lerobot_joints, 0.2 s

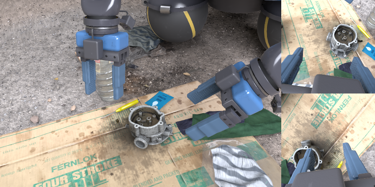R joints -6 24 72 0 -79 1, 640 -158 147, 28 2 -96, 8 -100 0, 57. L joints -2 25 53 52 -67 -88, 617 35 122, 22 -74 -64, -96 -29 0, 94. Torso joints 20. Camera 1003 143 491, -68 -40 -62, -44 89 -9
{"right_j1.pos": -5.9, "right_j2.pos": 23.9, "right_j3.pos": 71.7, "right_j4.pos": -0.3, "right_j5.pos": -79.2, "right_j6.pos": 1.1, "right_grip.pos": 60, "left_j1.pos": -1.9, "left_j2.pos": 24.7, "left_j3.pos": 52.7, "left_j4.pos": 52.0, "left_j5.pos": -67.5, "left_j6.pos": -88.0, "left_grip.pos": 100, "t1.pos": 20.3}

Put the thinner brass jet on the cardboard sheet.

{"right_j1.pos": -5.9, "right_j2.pos": 23.9, "right_j3.pos": 71.7, "right_j4.pos": -0.3, "right_j5.pos": -79.2, "right_j6.pos": 1.1, "right_grip.pos": 60, "left_j1.pos": -1.3, "left_j2.pos": 24.9, "left_j3.pos": 52.8, "left_j4.pos": 51.9, "left_j5.pos": -68.1, "left_j6.pos": -88.1, "left_grip.pos": 100, "t1.pos": 20.3}
